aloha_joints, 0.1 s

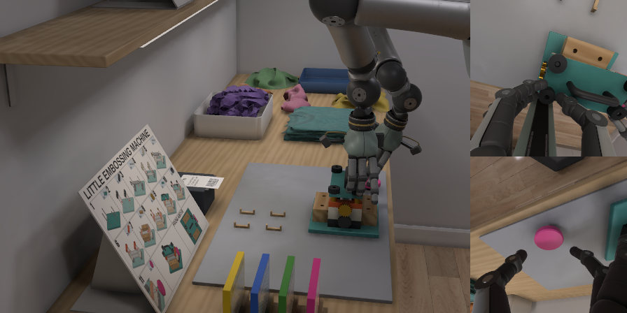R joints 81 32 -131 135 -73 -55 122, 323 -210 68, 33 -10 -94, 28 96 -1, 70, tips 0 -45 145, 23 103 129, 0 43 147, -23 101 131. L joints 101 14 -125 124 -57 -8 -64, 356 67 133, 0 0 -100, 22 -98 0, 27, tips 0 20 144, 23 -11 144, 0 -24 147, -23 -87 140. Torso joints 878. Base. Camera 337 1568 765, 19 -92 -35, -98 -21 -1
[1.765, 0.246, -2.187, 2.162, -0.990, -0.142, -1.109, 0.21, 0.000, 0.020, 0.144, 0.023, -0.011, 0.144, 0.000, -0.024, 0.147, -0.023, -0.087, 0.140, 1.407, 0.551, -2.286, 2.348, -1.266, -0.954, 2.121, 0.56, 0.000, -0.045, 0.145, 0.023, 0.103, 0.129, 0.000, 0.043, 0.147, -0.023, 0.101, 0.131, 0.878, 0.000, 0.000, 0.000]

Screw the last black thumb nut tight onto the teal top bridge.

[1.732, 0.268, -2.145, 2.158, -1.041, -0.154, -0.603, 0.27, 0.000, 0.024, 0.144, 0.023, -0.014, 0.144, 0.000, -0.027, 0.147, -0.023, -0.087, 0.141, 1.410, 0.551, -2.285, 2.351, -1.269, -0.952, 2.124, 0.56, 0.000, -0.045, 0.145, 0.023, 0.102, 0.129, 0.000, 0.043, 0.147, -0.023, 0.103, 0.129, 0.877, 0.000, 0.000, 0.000]
